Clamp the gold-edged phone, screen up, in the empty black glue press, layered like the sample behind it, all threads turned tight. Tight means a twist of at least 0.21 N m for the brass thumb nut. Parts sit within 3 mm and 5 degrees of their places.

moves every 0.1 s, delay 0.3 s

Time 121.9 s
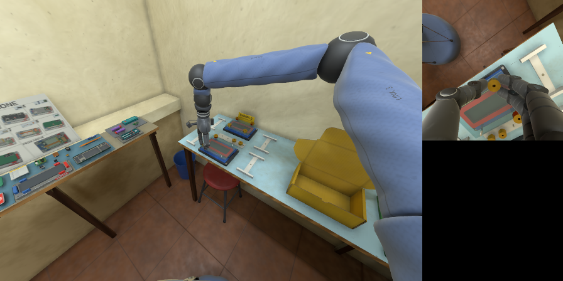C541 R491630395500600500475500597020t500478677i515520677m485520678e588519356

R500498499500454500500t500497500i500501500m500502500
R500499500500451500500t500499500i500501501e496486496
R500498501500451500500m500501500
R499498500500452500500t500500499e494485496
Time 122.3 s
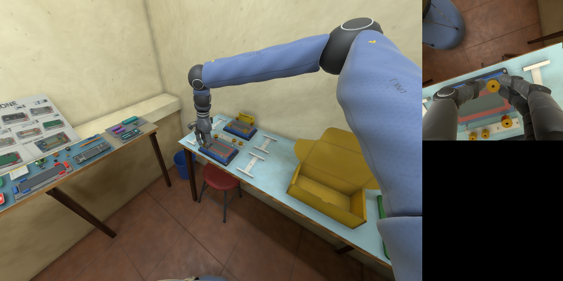C541 R491630395500600499435500576027t500474677i515523677m485524678e586514355

R499499500500452501500i500501500
R499499500500452500500e494486496
R500499500500455500500e495493498
R499498500500458500500
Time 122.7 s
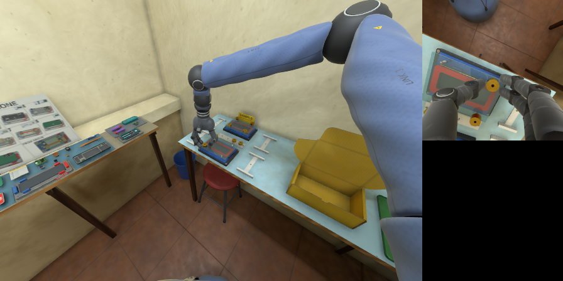C541 R491630395500600500401500512028t500473677i515524678m485524678e584506352

R499499500500456500500
R498498500500453500500
R498499499500452500500e490485495
R498499499500452500500
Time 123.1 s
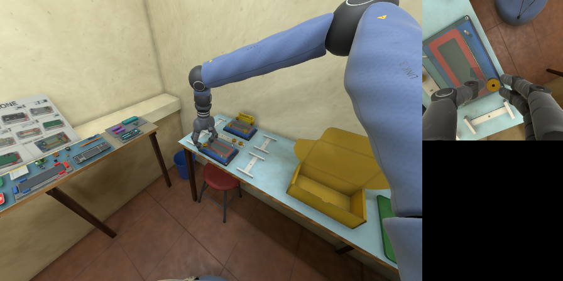C541 R491630396500600500415500447029t500473676i515525678m485525678e581502351

R499498500500451500500e488484494
R499499499500450500500
R498499499500449500500e487483493
R498499499500450500500
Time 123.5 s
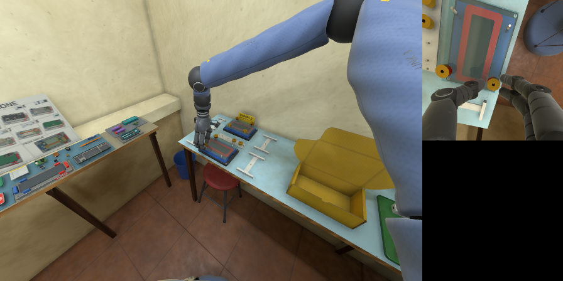C541 R491630396500600500473500404029t500473676i515525678m485525678e576494348

R498498499500449500500e485483492
R499498499500449501500
R499498499500449501500e484484491
R499499499500449500500
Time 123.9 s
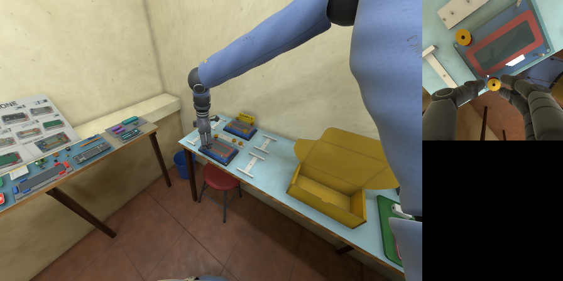C541 R490630396500600500548500412029t500473676i515525678m485525678e570486345

R498499499500450500500
R498499498500449500500e481485491
R499499498500449500500
R499498498500449500500
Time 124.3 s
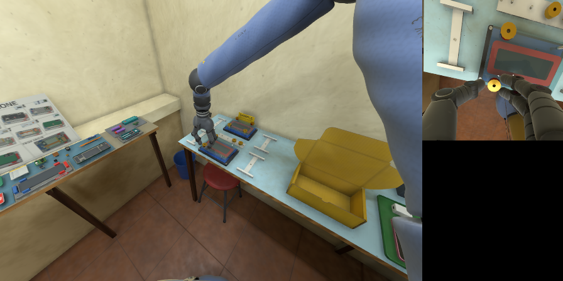C541 R490630396500600500596500470029t500473676i515525678m485525678e563478340

R500498499500449500500e480487490
R500499499500448500500
R500498499500447501500t500504500i500496500m500496500
R500499498500448501500e476490489
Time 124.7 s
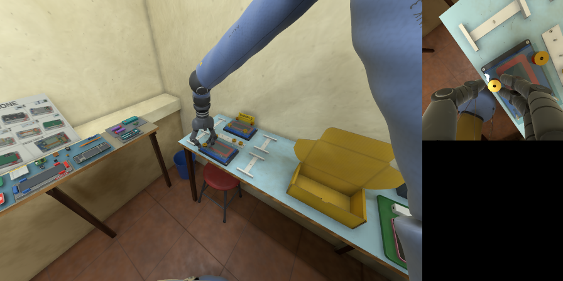C541 R490630395500600500589500547029t500473676i515525678m485525678e553471335

R500498499500450500500t500504500i500496500m500496500
R499499499500467500500t500504500i500495500m500496500
R499499499500487500500t500504500m500496500
Rt500499500i500496500m500501500
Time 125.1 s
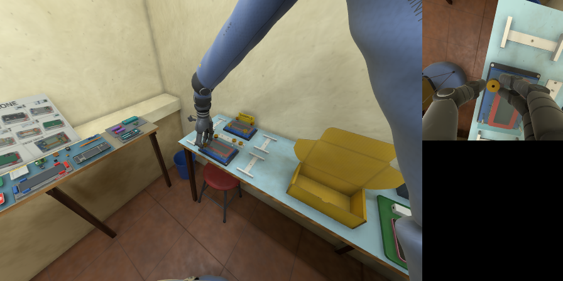C541 R491630395500600500529500596022t500477676i515521678m485521678e542465330

Rt500499500i500495500
hold
Ri500495500
Rt500503499i500499499m500498499
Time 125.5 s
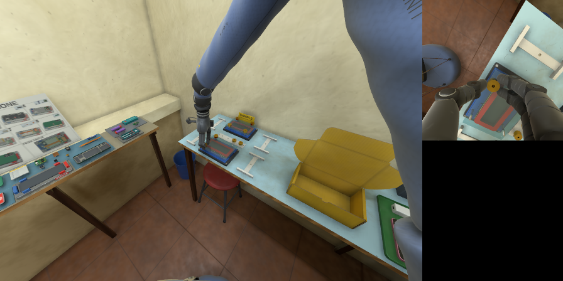C541 R491630395500600500518500598019t500477677i515517678m485521678e541465329

Rt500504499i500499499m500497500
hold
Ri500497499m500497500
Rt500504499i500496499m500497499
Rm500496499
hold
Rt500505499i500495499m500496499
R499499498500508500500
R499499499500529500500
R499499499500546500500
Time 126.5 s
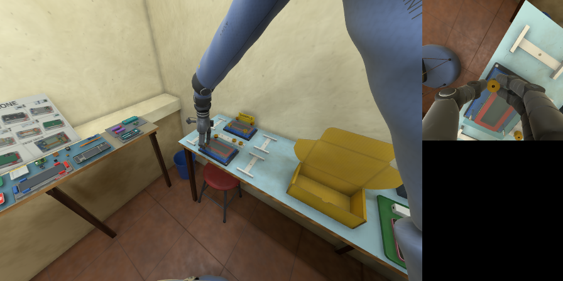C541 R491630395500600500518500598016t500478676i515516678m485519678e541465329

R499499499500551500500t500505498i500495498m500495498
R498500499500551500500t500507498i500493498m500494498e532522520
R498499499500551499500t500507497i500493497e534526521
R499499499500552499500m500493498
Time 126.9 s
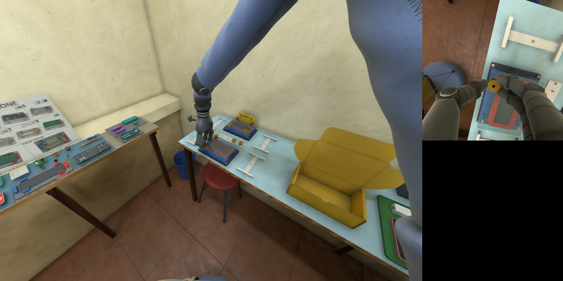C541 R490630395500600500562500578016t500479677i515516679m485519678e551469333

R499500499500552500500
R498499499500552500500m500494498
R498499499500551500500e515519512
R498499498500550499500
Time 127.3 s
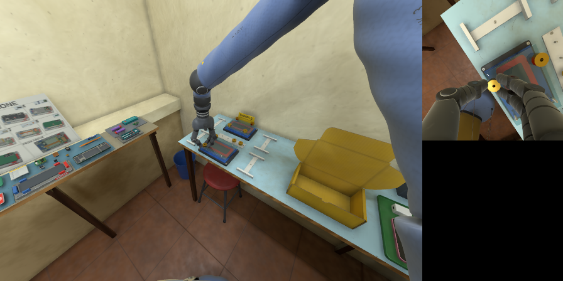C541 R490630395500600500599500512015t500480676i515516678m485519678e564478340

R498499498500551499500
R498499499500551500500i500494498e515522510
R498499499500550500500
R498499498500550500500
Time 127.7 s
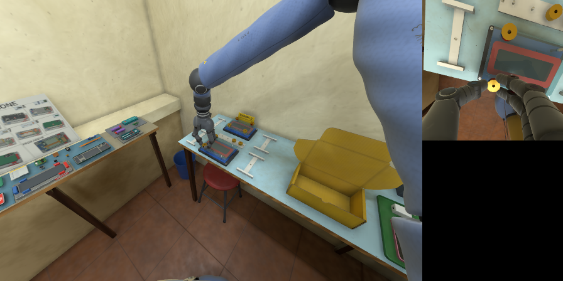C541 R490630396500600500579500439015t500479676i515516678m485518678e571486345

R498499498500551500500e512521510
R498499499500551500500
R498499499500550500500e509520508
R498499499500549500500
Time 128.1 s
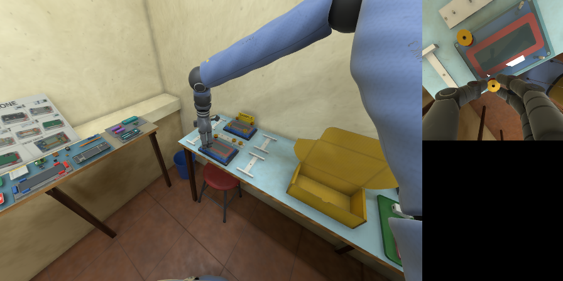C541 R491630396500600500514500401015t500479676i515515678m485518677e577494348

R498499499500546499500
R498499499500543499500e505516506
R498499499500543500500e502507503
R498499499501546500500
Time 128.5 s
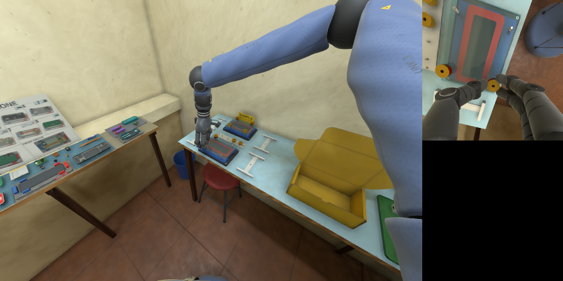C541 R491630396500600500443500418015t500479676i515515678m485518677e582502351

R498499499501547499500e505515505
R498499499500548500500
R498499499500549500500e506517505
R498499499500548500500
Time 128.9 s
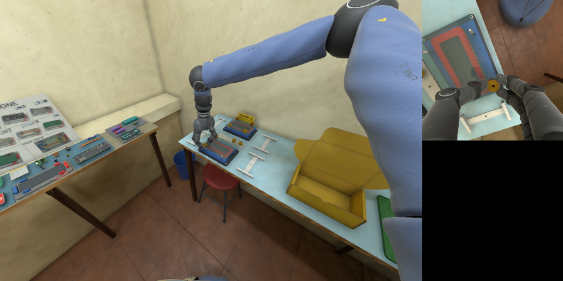C541 R491630395500600500404500472015t500479676i515515678m485518677e584507353

R498499499500548499500
R498499499500549499500e503517505
R498499499501548500500
R498499498501548500500t500507498i500495498e504516504
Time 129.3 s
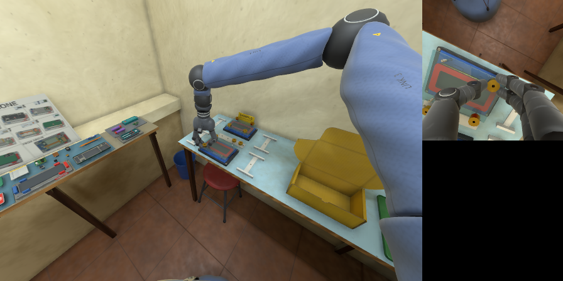C541 R491630395500600500410500544015t500479676i515515678m485518677e587514355

R499499499500533500500t500503499i500498499m500498499e500507502
Rt500499500i500501500m500500499e497495499
R499499498500500500500t500498500i500502500m500502500e496490498
R499498499500496500500t500497500i500503500m500503500e495490498
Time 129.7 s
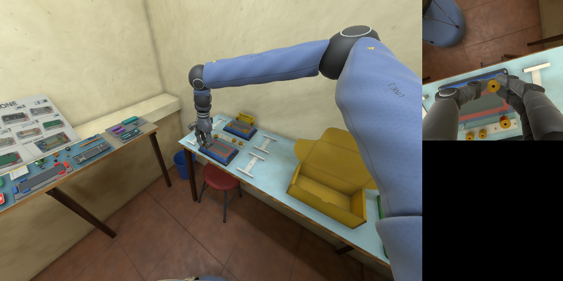C541 R491630395500600500460500592015t500479676i515515678m485518678e588519356

R500499499500482500500t500496500i500504500m500504500e495488497
R500499499500463500500t500497500i500504500
R500498500500453500500t500499500m500503500
R499498500500452500500i500504500e493485496
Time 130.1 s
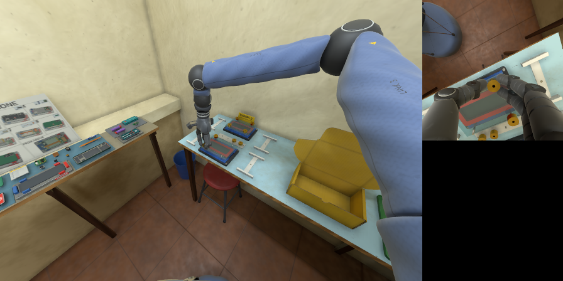C541 R491630395500600500459500591020t500477676i515518678m485521677e587513354

R499498500500452500500i500504500
R499498500500454500500t500499500
R500499500500456500500
R499499500500457500500
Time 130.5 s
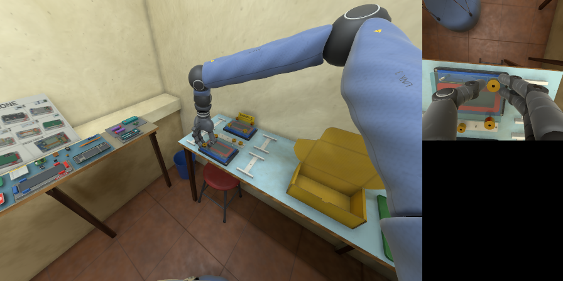C541 R491630395500600500410500544026t500475676i515522678m485524677e584506352

R499499500500455500500
R498499500500452500500
R499499499500451500500m500501501
R498499499500451500500e490485495
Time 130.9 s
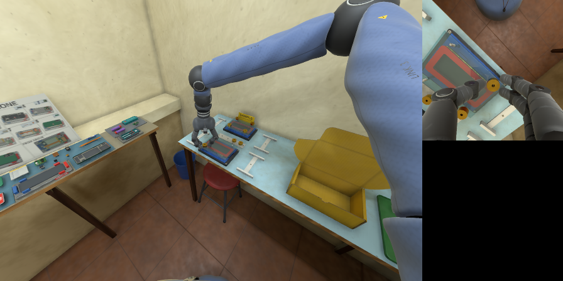C541 R491630395500600500402500478028t500474676i515525678m485524678e581501351

R499498500500451500500
R498498500500450500500e487484494
R498499500500450500500
R499499500500450500500e486484493
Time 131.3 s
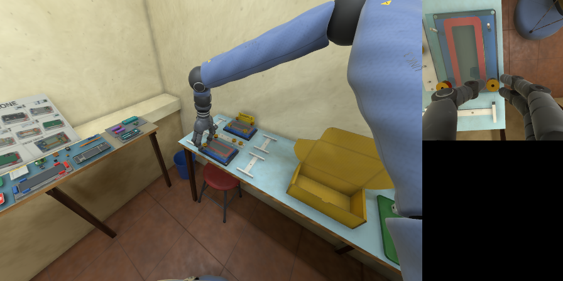C541 R491630395500600500443500418029t500474676i515525678m485525678e577494348

R499498499500449500500
R498498499500449500500e484483492
R498499499500449500500
R498499498500449501500e483484491
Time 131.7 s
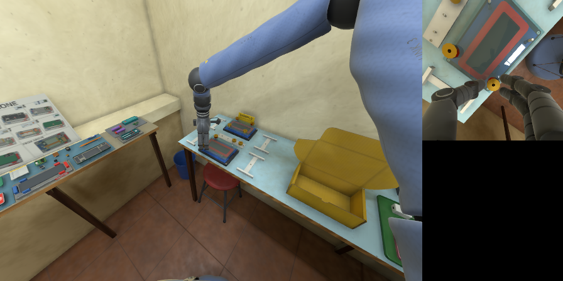C541 R491630396500600500516500401029t500474676i515525678m485525678e571486345

R499499498500449501500
R499498499500449500500
R499498499500450500500
R499498499500449500500e479486490
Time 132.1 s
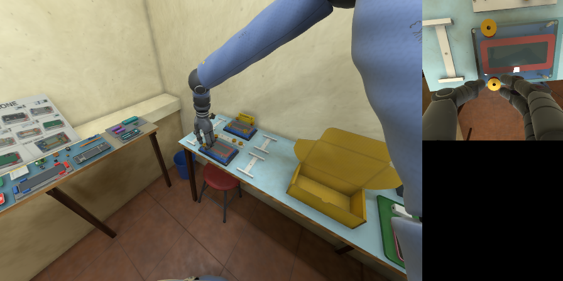C541 R490630396500600500581500442029t500474676i515525678m485525678e563478340

R499499498500448500500
R499499498500448500500
R500499499500447500500e477488489
R500498499500447501500
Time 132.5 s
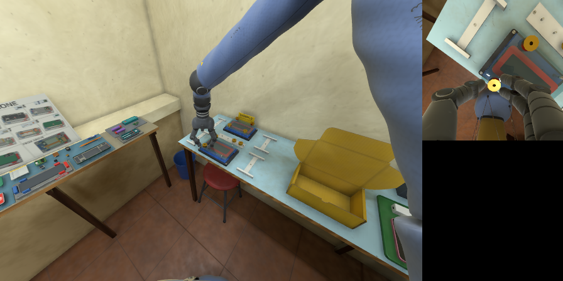C541 R490630395500600500599500516029t500474676i515525678m485525678e553471336

R500498499500448500500t500505500i500495500m500494500
R500499498500450500500e482495493
R499499498500455500500i500495500m500494500e493499498
R500499499500472500500t500504501i500495500m500494500
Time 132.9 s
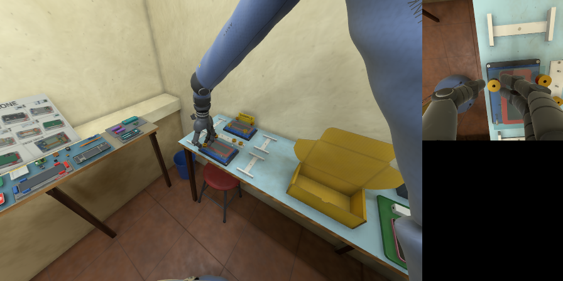C541 R491630395500600500557500582029t500474676i515525678m485525678e543466330

R499499500500490500500t500504500i500495500m500499499
R499499499500498500500t500499500i500495500
Rt500503499i500499500m500497499
Rt500505498i500497498m500493498
